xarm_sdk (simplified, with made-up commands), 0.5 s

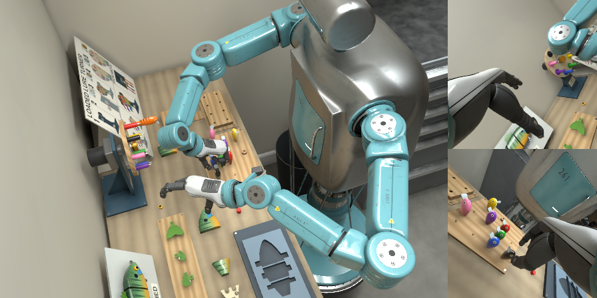R 417 -18 100, 0 0 -100, -100 0 0, 17, tips 15 25 124, 15 69 126, 6 43 74. L 535 186 264, 45 -25 -86, -74 43 -51, 96, tips 15 12 123, 21 -106 124, 4 -106 125. Base. Camera 550 783 1182, -13 -61 -78, -95 29 -8
right.set_servo_cartesian([416.5, -17.8, 99.6, -179.8, 0.1, -90.0])
right.set_gripper_position(147)
right.move_thumb(14.9, 24.7, 124.0)
right.move_index(15.3, 69.2, 125.7)
right.move_middle(6.2, 43.2, 74.1)
left.set_servo_cartesian([535.3, 186.0, 264.0, -149.0, 0.8, -120.0])
left.set_gripper_position(850)
left.move_thumb(15.2, 12.0, 123.1)
left.move_index(21.2, -105.7, 124.2)
left.move_middle(4.1, -106.2, 125.3)
base.move(0.0, 0.0, 0.0)

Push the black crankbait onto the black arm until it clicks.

right.set_servo_cartesian([415.3, -17.6, 65.9, -179.8, 0.1, -89.5])
right.move_thumb(15.0, 24.6, 124.0)
right.move_index(15.2, 68.3, 125.6)
right.move_middle(6.1, 43.3, 74.3)
base.move(0.2, 0.0, 0.0)
